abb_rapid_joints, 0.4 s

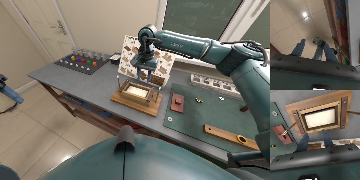R joints 93 25 -85 89 -88 96 -88, 489 -84 168, 1 0 -100, 47 89 1, 42. L joints 139 91 -118 116 -81 108 52, 328 429 218, -1 -1 -100, 42 -91 0, 60. Torso joints 349. Base. Camera 110 -6 478, 69 -6 -72, -8 -100 0
T_ROB_R: MoveAbsJ [92.7,25.2,-84.5,88.8,-87.8,96.4,-88.5], vmax, fine, tool0;
T_ROB_R: g_MoveTo 41.8;
T_ROB_L: MoveAbsJ [138.6,90.7,-118.4,115.5,-80.9,108.4,51.7], vmax, fine, tool0;
T_ROB_L: g_MoveTo 59.6;
Set_torso [349.5];
Set_base [0.0,0.0,0.0];

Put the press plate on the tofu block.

T_ROB_R: MoveAbsJ [88.4,46.4,-84.7,104.3,-89.8,94.1,-94.9], vmax, fine, tool0;
Set_base [-0.1,-0.2,0.0];
